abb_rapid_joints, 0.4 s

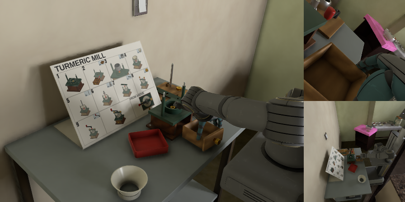R joints 79 -69 100 133 36 61 91, 323 14 60, 0 -7 -100, -15 -99 7, 81, tips 12 -10 103, 18 91 103, 4 90 105. Torso joints 537. Base. Camera -28 766 640, 55 -67 -50, -76 -65 5
MoveAbsJ [79.1,-69.4,99.7,132.6,35.7,60.9,90.6], vmax, fine, tool0;
g_MoveTo 80.6;
Set_thumb [12.5,-10.2,103.0];
Set_index [17.9,91.0,103.2];
Set_middle [3.8,90.0,105.3];
Set_torso [536.6];
Set_base [0.0,0.0,0.0];

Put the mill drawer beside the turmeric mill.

MoveAbsJ [81.7,-68.5,101.5,130.0,33.8,59.0,95.3], vmax, fine, tool0;
g_MoveTo 72.8;
Set_thumb [10.5,13.9,105.1];
Set_index [16.6,59.1,107.2];
Set_middle [4.4,71.8,106.2];
Set_torso [537.4];
Set_base [0.1,0.1,0.0];
